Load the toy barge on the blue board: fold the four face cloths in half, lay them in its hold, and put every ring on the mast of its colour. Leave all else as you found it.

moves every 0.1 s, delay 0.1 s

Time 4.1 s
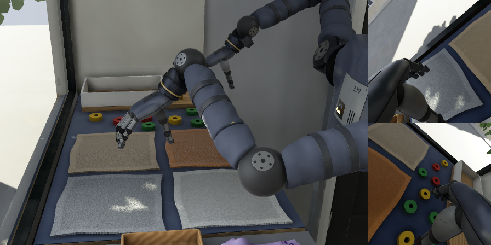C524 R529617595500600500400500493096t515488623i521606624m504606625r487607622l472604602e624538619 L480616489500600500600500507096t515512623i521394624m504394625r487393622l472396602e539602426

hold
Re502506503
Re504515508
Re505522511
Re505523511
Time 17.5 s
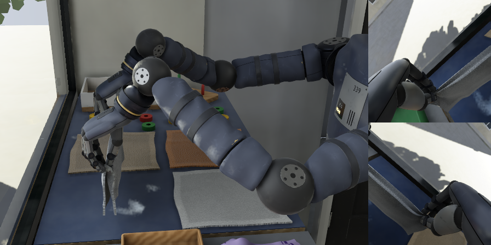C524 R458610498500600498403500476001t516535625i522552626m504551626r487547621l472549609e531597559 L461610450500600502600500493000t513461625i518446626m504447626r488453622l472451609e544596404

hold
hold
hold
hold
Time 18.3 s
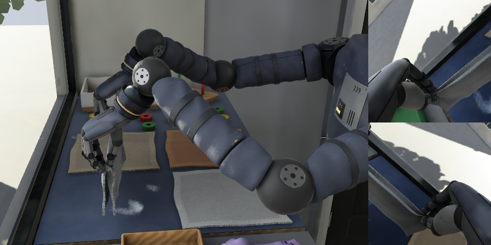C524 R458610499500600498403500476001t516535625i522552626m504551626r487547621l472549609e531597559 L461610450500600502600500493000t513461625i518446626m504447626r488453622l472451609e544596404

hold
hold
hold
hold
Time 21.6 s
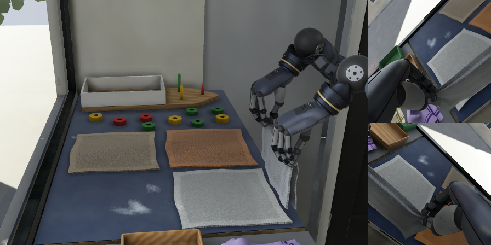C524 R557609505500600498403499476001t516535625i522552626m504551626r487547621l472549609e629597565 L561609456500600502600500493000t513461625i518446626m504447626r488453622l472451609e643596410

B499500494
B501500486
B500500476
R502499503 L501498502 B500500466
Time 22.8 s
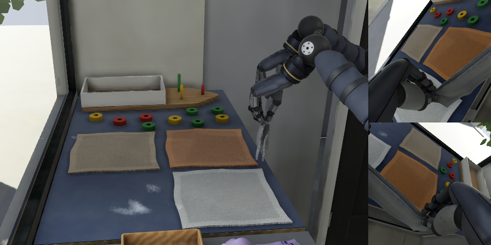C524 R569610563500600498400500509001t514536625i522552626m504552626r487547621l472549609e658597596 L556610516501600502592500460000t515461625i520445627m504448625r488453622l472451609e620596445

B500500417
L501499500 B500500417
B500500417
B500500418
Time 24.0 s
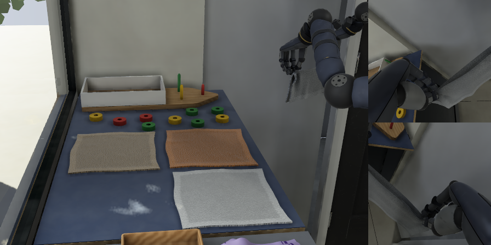C524 R642610650498600499427500568000t512536624i521550626m504552626r487547621l472549609e732597621 L603610620501600501549500413000t518460625i523445627m505448625r488453622l472451609e609596526

R498499498500500499500 B500500475
B500500485
R498500498 L498500498
R499500499
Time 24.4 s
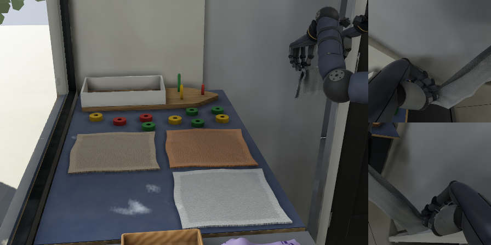C524 R653610656499600499432500573000t512536624i521550625m504552626r487547621l472549609e741596621 L612610630501600501542500409000t519460625i523445627m505449625r488453622l472451609e612596535

hold
hold
hold
hold
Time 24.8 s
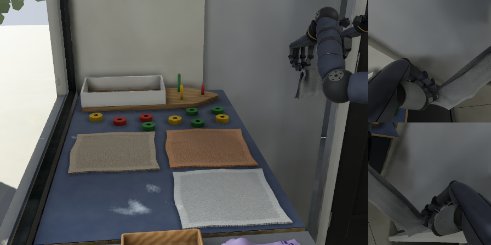C524 R653610656499600499432500574000t512536624i521550625m504552626r487547621l472549609e741596621 L612610630501600501541500409000t519460625i523445627m505449625r488453622l472451609e611596535

hold
hold
hold
hold
hold
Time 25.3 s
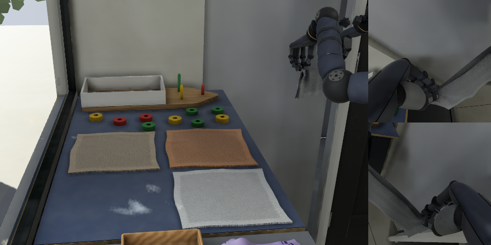C524 R653610656499600499432500574000t512536624i521550625m504552626r487547621l472549609e741596621 L612610630502600501542500409000t519460625i523445627m505449625r488453622l472451609e611596535

hold
hold
hold
R499500496500501500500 L498500499500501500500
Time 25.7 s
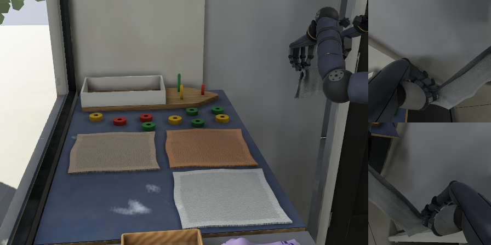C524 R653610656499600499432500574000t512536624i521550625m504552626r487547621l472549609e741596621 L612610630501600501542500409000t519460625i523445627m505449625r488453622l472451609e611596535

R498500492500503500500 L495500497500502500500
R496500487500504500500 L491500495500503500500
R494501483500506500500 L488500494500505500500
R492501478500507500500 L484501493500506500500
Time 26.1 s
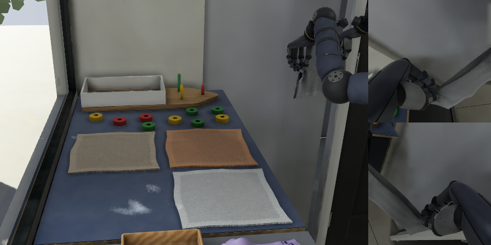C524 R652610653499600499435500576000t511536624i521550625m504552626r487547621l472549609e740597620 L610610629501600501539500408000t519460625i523445627m505449625r488453622l472451609e611596534

R492501475500509500500 L483501492500507500500
R491500473500509500500 L482501491500507500500
R490500472500509499500m500489495 L482500492500507500500
R489501472500510499500e487493494 L482500492500507500500
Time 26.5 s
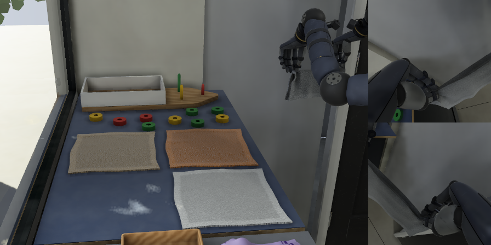C524 R648610642498600499446500584000t511536624i521550625m504552626r487547621l472549609e735598618 L602610626501600500529500404000t519460625i523445627m505449625r488453622l472451609e608596530

R489501472500510500500m501489495e490484498 L483501492500507500500
R489500472500509500500t508532486e490480498 L484501492500507500500
R489500472500509500500e487479496 L485501493500507500500
R488501472499509500500e485478494 L484500493500507500500m500508496
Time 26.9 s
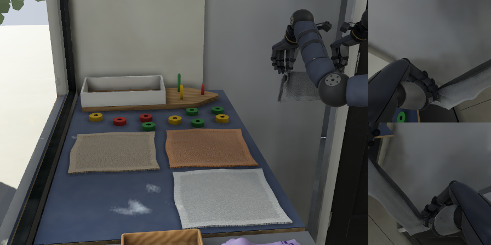C524 R643611630498600499458500591000t510536624i521549625m502552626r487547621l472549609e730593616 L595611623502600500519500402000t519460625i523445627m505449625r488453622l472451609e606596527

R487501472499510500500e483479491 L485501492500507500500
R487500472500510500500e480478488 L486500492500507500500
R487501471500509500500e480476487 L486501492500507500500i496521491
R486501471500509500500e480476484 L486501492500507500500t500469485e499499500
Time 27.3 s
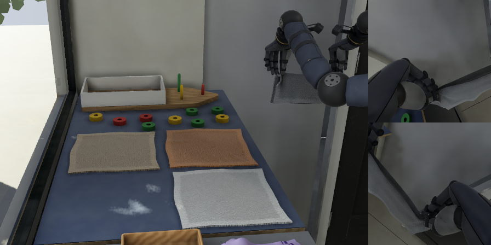C524 R637611618498600500472500596000t510536624i521549625m502552626r487547621l472549609e723584613 L588611620502600500509500400000t519460625i523445627m504450625r488453622l472451609e605595525

R486501471500509500500e478478480 L487501493500508500500e499497498
R485500472500509500500e478478478 L488501493500508500500e498495497
R485501473500509500500e479479476 L488501492500507500500
R487500476500508500500e482482477 L490501493500506500500
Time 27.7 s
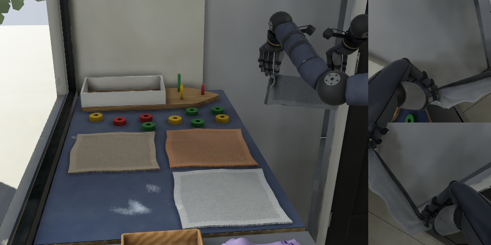C524 R630612607498600500485500599000t509536624i521548625m502552626r487547621l472549609e714574605 L583612617502600500498500400000t519460625i522445627m504450625r488453622l472451609e604594524

R489500480499507500500e485486479 L492500495500505500500
R492500486499505500500e487493483 L495500497500503501500
R495500490500503500500e491497488 L497500498500502501500
R498500495500502500500
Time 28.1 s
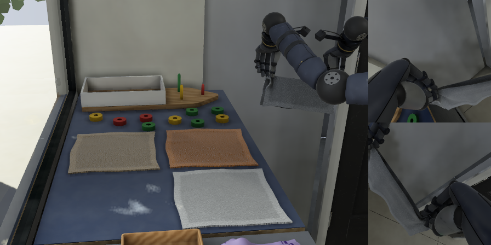C524 R625612599498600500495500600000t509536624i521548625m502552626r487547621l472549609e706569596 L580612615501600500491500400000t519460625i522444627m504450625r488453622l472451609e604593524

L499499500500501500500
hold
hold
hold
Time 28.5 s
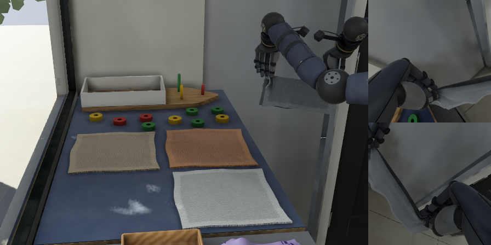C524 R625612598498600500496500600000t509536624i521548625m502552626r487547621l472549609e705568595 L579612614501600500490500400000t519460625i522444627m504450625r488453622l472451609e604592524

hold
hold
hold
hold
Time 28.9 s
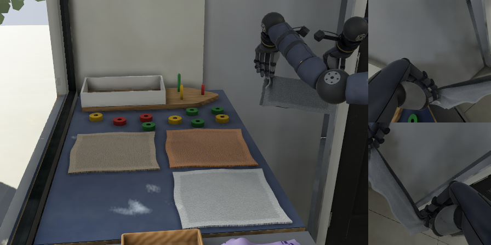C524 R625612598498600500496500600000t509536624i521548625m502552626r487547621l472549609e705568595 L579612614501600500490500400000t519460625i522444627m504450625r488453622l472451609e604592524

hold
hold
hold
L500500500
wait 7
B502500501
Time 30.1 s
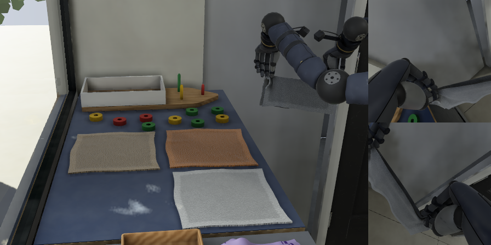C524 R625612598498600500496500600000t509536624i521548625m502552626r487547621l472549609e705568595 L579612615501600500490500400000t519460625i522444627m504450625r488453622l472451609e604592524

B506500503
B513500507
B520500512
B527500516
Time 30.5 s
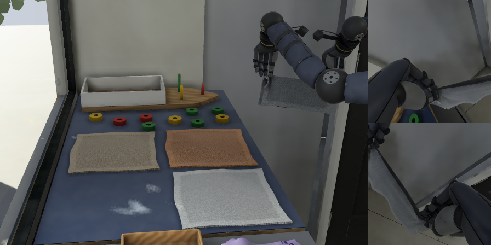C524 R623612599498600500495500600000t509536624i521548625m502552626r487547621l472549609e703568597 L577612615501600500491500400000t519460625i522444627m504450625r488453622l472451609e602592525

B533501520
B538501523
Rt509532486 L499500499 B544501525
B549501527
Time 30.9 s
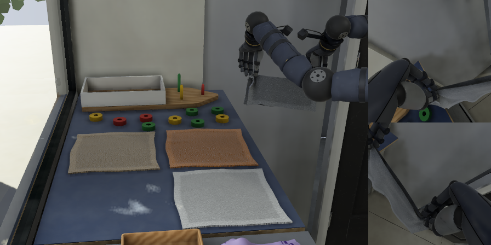C524 R610612604498600500489500599000t509536624i521548625m502552626r487547621l472549609e690568606 L563612617501600500497500400000t519460625i522445627m504450625r488453622l472451609e593592529

R499501500 B554502531
L498502501 B558502534
B562502535
B565502536
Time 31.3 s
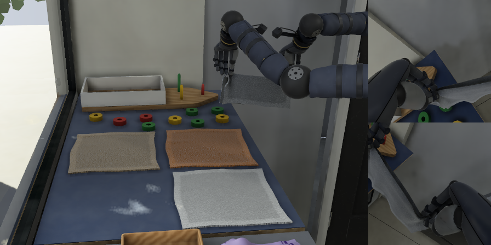C524 R588612611498600499480500598000t509536624i521548625m502552626r487547621l472549609e668568620 L541612620501600500506500400000t519460625i522445627m504450625r488453622l472451609e578593534

Lm501508496 B567502539
B569503540
B570503541
B571503540
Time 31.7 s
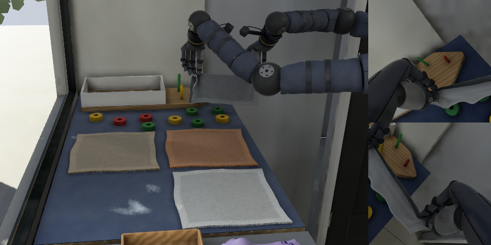C524 R560612617498600499469500595000t510536624i521548625m502552626r487547621l472549609e638568635 L512612620501600500517500401000t518460625i522445627m504450625r488453622l472451609e559593540

B571503540
B570503540
B569503538
B567502537
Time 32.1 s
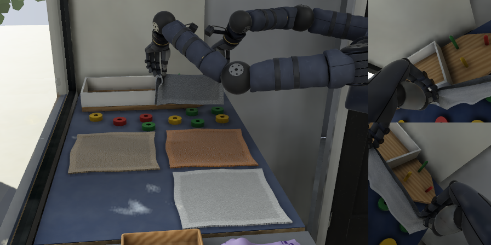C524 R533612619498600499459500591000t510536624i521549625m502552626r487547621l472549609e605568647 L485612617501600500528500404000t518460625i522445627m504450625r488453622l472451609e538593543

B564502536
B561502535
B557502534
B553502530
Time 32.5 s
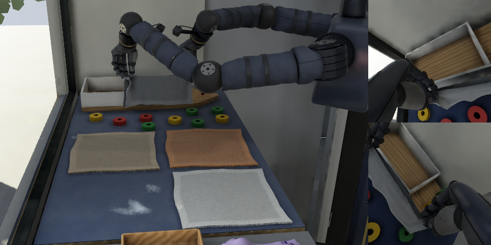C524 R504612619498600499449500586000t511536624i521549625m502552626r487547621l472549609e573568654 L457612612501600500538500408000t518460625i522445627m504449625r488453622l472451609e519593544

B548502527
R502499500 B543501524
B537501520
B531501517
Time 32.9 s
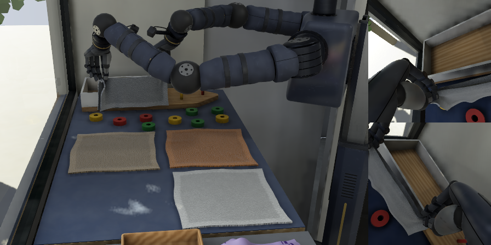C524 R480612616499600499441500581000t511536624i521549625m502551626r487547621l472549609e549568657 L433612604502600501547500412000t518460625i522445627m504449625r488453622l472451609e504593542

R502498501 L502498501 B524501514
B518501510
B512501506
hold
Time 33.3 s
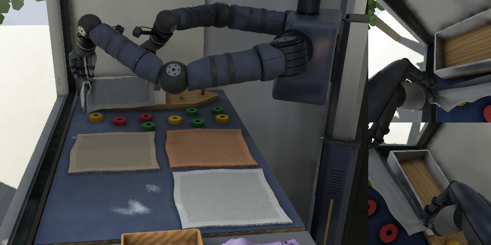C524 R469612614499600499438500578000t511536624i521549625m502551626r487547621l472549609e536568659 L423612600502600501551500414000t518460625i522445627m504449625r488453622l472451609e496592542

hold
hold
hold
hold
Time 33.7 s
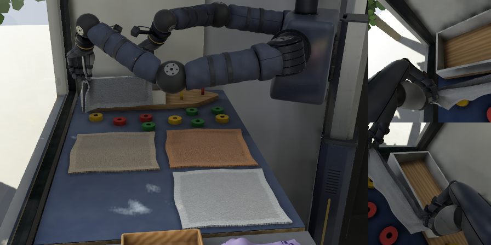C524 R468612615499600499438500578000t511536624i521549625m502551626r487547621l472549609e535568659 L422612601501600501551500414000t518460625i522445627m504449625r488453622l472451609e495592542

hold
hold
R501500500
hold
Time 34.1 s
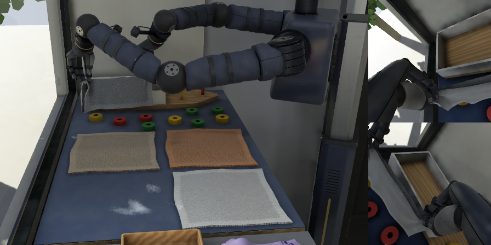C524 R468612614499600499437500578000t511536624i521549625m502551626r487547621l472549609e535568659 L422612600501600501551500414000t518460625i522445627m504449625r488453622l472451609e495592542

hold
hold
B500500500
hold
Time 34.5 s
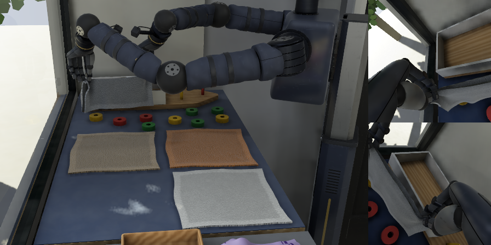C524 R468612614499600499437500578000t511536624i521549625m502551626r487547621l472549609e535568659 L422612600501600501551500414000t518460625i522445627m504449625r488453622l472451609e495592542

hold
hold
hold
hold
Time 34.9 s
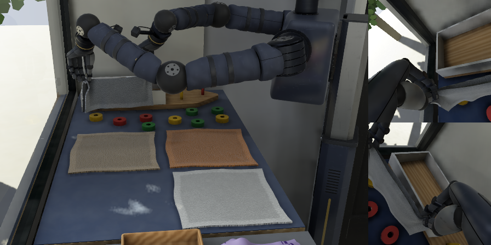C524 R468612614499600499437500578000t511536624i521549625m502551626r487547621l472549609e535568659 L422612600501600501551500414000t518460625i522445627m504449625r488453622l472451609e495592542

hold
hold
hold
hold
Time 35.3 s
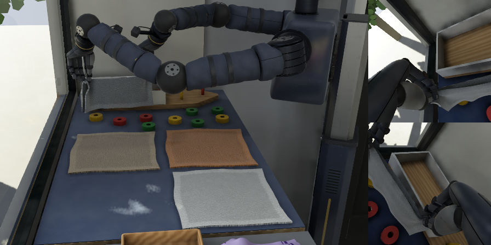C524 R468612614499600499437500578000t511536624i521549625m502551626r487547621l472549609e535568659 L422612600501600501551500414000t518460625i522445627m504449625r488453622l472451609e495592542

B501500494
B503500479
R500500502 L500500502 B506500460
B507500447
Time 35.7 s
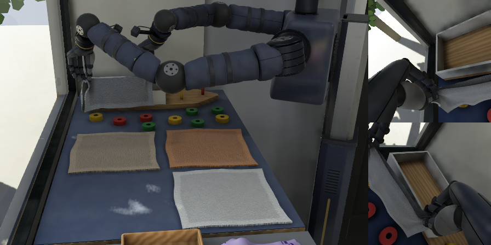C524 R468612617498600499439500579000t511536624i521549625m502551626r487547621l472549609e536568660 L421612603501600501549500413000t518460625i522445627m504449625r488453622l472451609e493593544

B508500444
L501500503 B507500451
B505500466
hold
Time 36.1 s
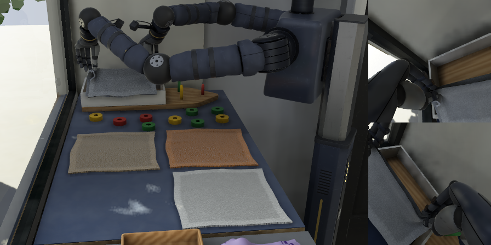C524 R469612641498600499452500588000t510536624i521549625m502551626r487547621l472549609e543568673 L422612635501600500536500407000t518460625i522445627m504450625r488453622l472451609e484593564

R501499495 L500498495
hold
hold
R500500502
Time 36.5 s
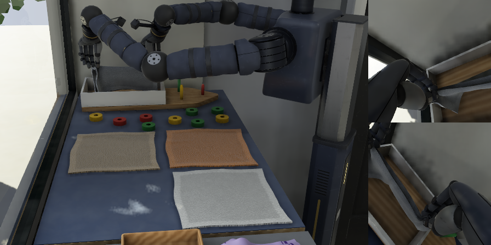C524 R470612644498600499454500589000t510536624i521549625m502551626r487547621l472549609e544569675 L422612639501600500533500406000t518460625i522445627m504450625r488453622l472451609e482592568

hold
L500500500
hold
hold
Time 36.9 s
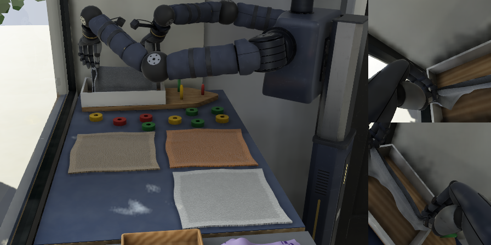C524 R470612644498600499454500589000t510536624i521549625m502551626r487547621l472549609e544568674 L422612639501600500534500406000t518460625i522445627m504450625r488453622l472451609e482593567

hold
hold
hold
hold
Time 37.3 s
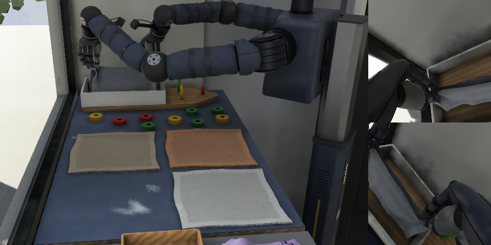C524 R470612644498600499454500589000t510536624i521549625m502551626r487547621l472549609e544568674 L422612639501600500534500406000t518460625i522445627m504450625r488453622l472451609e482593567

hold
hold
hold
hold
